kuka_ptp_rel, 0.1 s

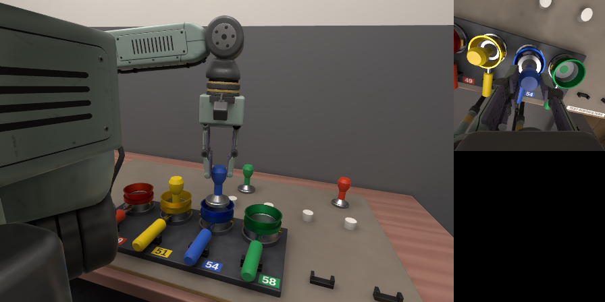R joints -58 112 61 126 55 98 88, 536 -75 164, 0 0 -100, 27 -96 0, 32. Torso joints 570. Base. Camera 78 -225 336, 92 27 -27, 30 -95 6

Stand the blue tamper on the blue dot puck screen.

PTP_REL {A1 -0.03, A2 -0.32, A3 0.53, A4 0.49, A5 0.50, A6 -0.41, A7 -0.11}
GRIP(24.4)
